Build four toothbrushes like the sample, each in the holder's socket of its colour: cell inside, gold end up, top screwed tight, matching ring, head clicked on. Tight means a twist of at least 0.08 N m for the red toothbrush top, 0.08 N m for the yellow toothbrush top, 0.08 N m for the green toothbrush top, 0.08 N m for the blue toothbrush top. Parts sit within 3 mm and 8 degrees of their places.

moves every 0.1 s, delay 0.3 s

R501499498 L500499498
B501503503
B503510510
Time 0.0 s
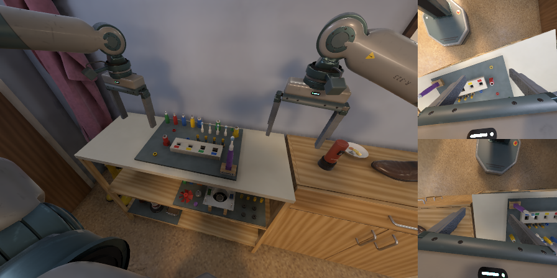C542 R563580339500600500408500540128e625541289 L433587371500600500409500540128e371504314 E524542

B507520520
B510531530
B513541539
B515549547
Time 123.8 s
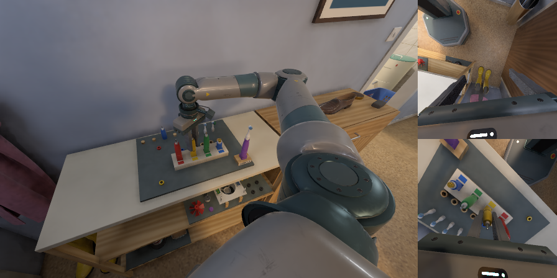C544 R482626366500600500426500433025e567560377 L341586220500600500428500430128e372503141 E456544

R501500500499570500500
R501500500499570500500
R501500500500570500500
R501500499500570500500e497502500
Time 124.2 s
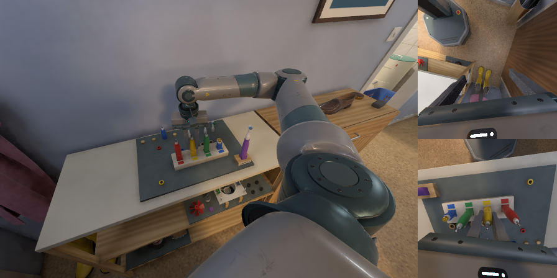C544 R482625366500600500400500510025e566559377 L342585220500600500428500430128e372503141 E456544

R501500499500570500500
R501500500500570501500
R501500500500570500500e499499501
R501500500500570500500
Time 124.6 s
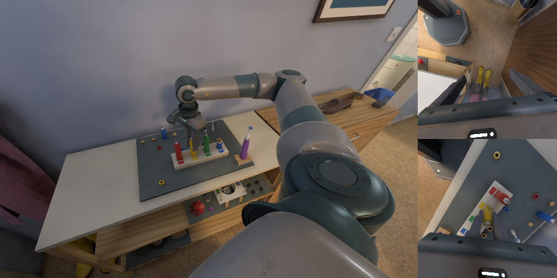C544 R482625366500600500440500580025e566561377 L341586220500600500428500430128e372503141 E456544

R501500500500570500500
R501500500500570500500
R501500500500570500500
R501500500500570500500
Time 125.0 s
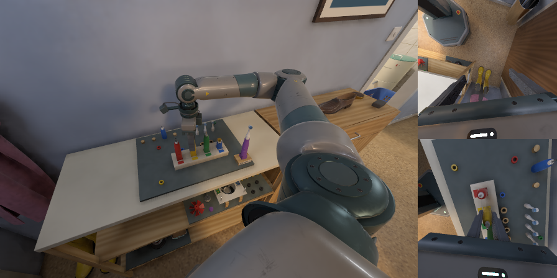C544 R482624367500600500519500598025e566560377 L341584220500600500428500430128e372503141 E456544

R501500500500570500500e499501500
R501500499500570500500
R501500499500570500500
R501500499500570500500
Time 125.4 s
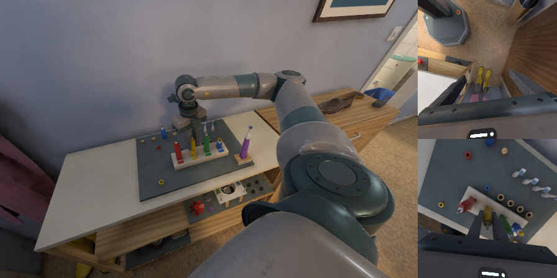C544 R482625367500600500585500552025e566561377 L341585220500600500428500430128e372503141 E456544

R501500500500570500500
R501500500500569500500e499502500
R501500499500562500500
R501500499500551500510
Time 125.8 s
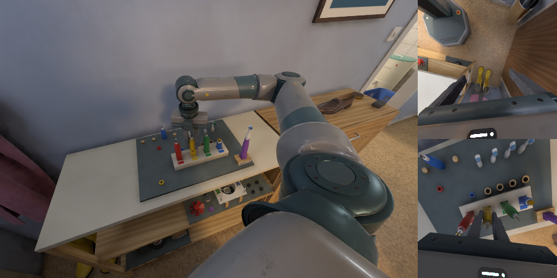C544 R482625367500600500596500472025e566562377 L341585220500600500428500430128e372503141 E456544

R501500499500532500509
hold
hold
R501500500500501500500
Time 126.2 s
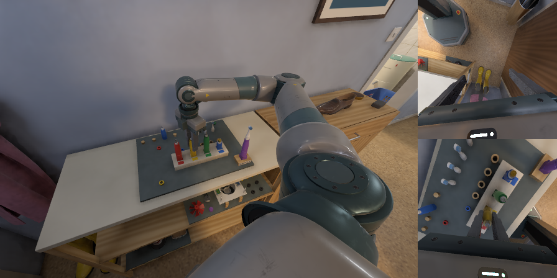C544 R482626367500600500560500420025e566563377 L341586220500600500428500430128e372503141 E456544

R501499500
R501499500500498500500
R501499499500485500500
R501499499500470500500
R501499499500453500500e499496501
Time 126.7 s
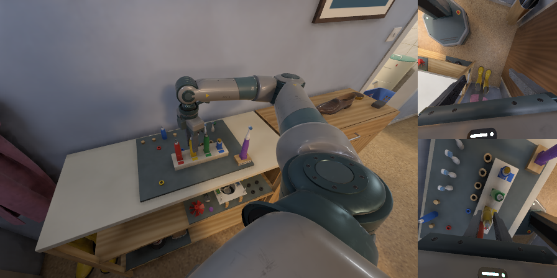C544 R482626367500600500557500418034e566563377 L341585220500600500428500430128e372503141 E456544

R501499500500441500500
R501499500500433501500
R501499500500430500500
R501499500500430500500
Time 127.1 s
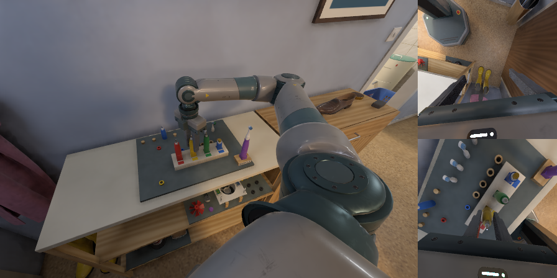C544 R482626366500600500583500444034e566562377 L341585220500600500428500430128e372503141 E456544

R501499499501430500500e499496501
R501499499500430501500
R501499499500430501500
R501499500500430500500
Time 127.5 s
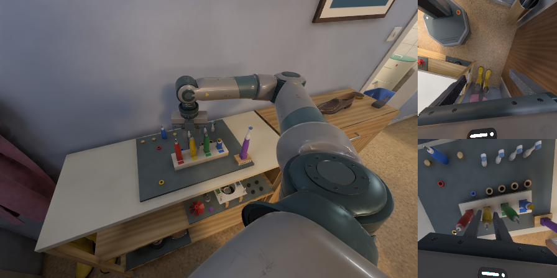C544 R482625367501600500597500523034e566562377 L341585220500600500428500430128e372503141 E456544

R500500500500430500500
R500500500500430500500e498497501
R500500499500430500500
R501499499500430500500
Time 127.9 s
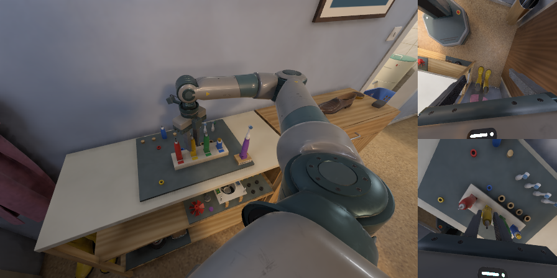C544 R482625367500600500548500587034e567561377 L341585220500600500428500430128e372503141 E456544

R501499499500430500500
R501499499500430500500
R501499500500430500500e499499500
R501499500500430500500
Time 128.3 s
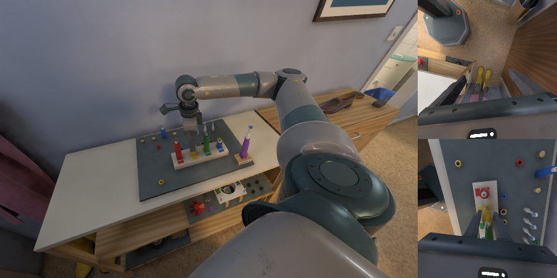C544 R482624367500600500468500595034e567559377 L341584220500600500428500430128e372502141 E456544

R501499500500430500500
R501500499500430500500e500496501
R501499499500430500500
R501499499500430500500
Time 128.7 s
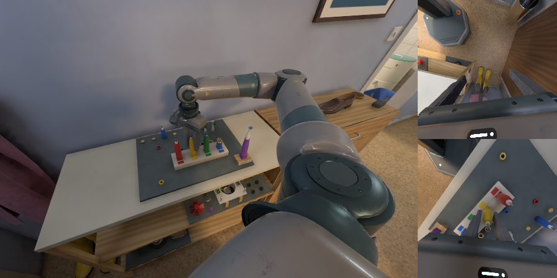C544 R482625367500600500408500540034e567560377 L341585220500600500428500430128e372503141 E456544

R501499499500430500500
R501499500500430500500
R501499500500432500500
R501499500501439500500e497498500
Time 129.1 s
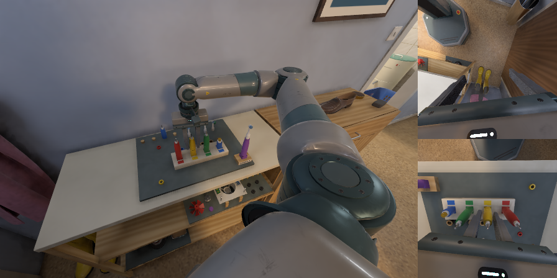C544 R482624367500600500409500459034e567558377 L341584220500600500428500430128e372502141 E456544

R501500499501450500500
R501500499500468500500
R501500499500484500500
hold
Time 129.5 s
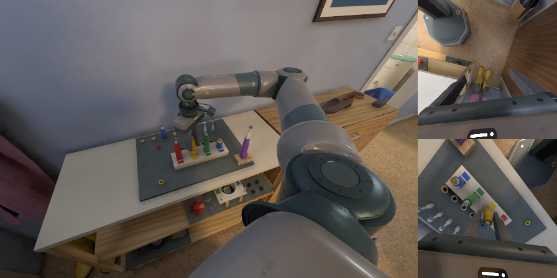C544 R482625367500600500464500407034e567559377 L341585220500600500428500430128e372502141 E456544

R500499500500499500466
hold
hold
hold
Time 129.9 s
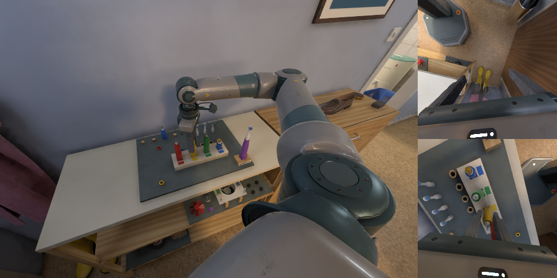C544 R482626367500600500484500401034e567559377 L342586220500600500428500430128e372503141 E456544

hold
hold
R501499500501515500500
R501499499501530500500
R501499500500549500500
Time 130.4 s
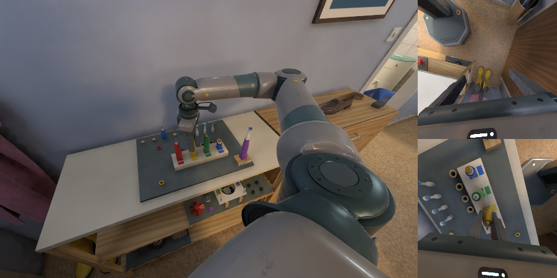C544 R482626367500600500484500401025e566559377 L341586220500600500428500430128e372503141 E456544

R501499500500560501500e500500500
R501499500500567501500
R501499500500569500500
R501499500500570500500
